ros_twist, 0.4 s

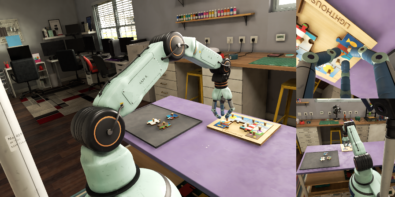R -75 -658 893, -4 -2 -100, 100 0 -4, 22, tips 0 -19 147, 16 10 146, -16 9 146. Base. Camera -530 262 1379, 69 -64 -34, -71 -69 -13

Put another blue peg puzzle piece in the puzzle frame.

twist: {linear: {x: 0.250, y: 0.107, z: -0.002}, angular: {x: -0.01, y: -0.02, z: -0.88}}
gripper: {position: 0.021}
thumb: {thumb_x: 0.000, thumb_y: 0.000, thumb_z: 0.000}
index: {index_x: 0.000, index_y: 0.000, index_z: 0.000}
middle: {middle_x: 0.000, middle_y: 0.000, middle_z: 0.000}
cmd_vel: {linear: {x: 0.000, y: 0.000}, angular: {z: 0.000}}
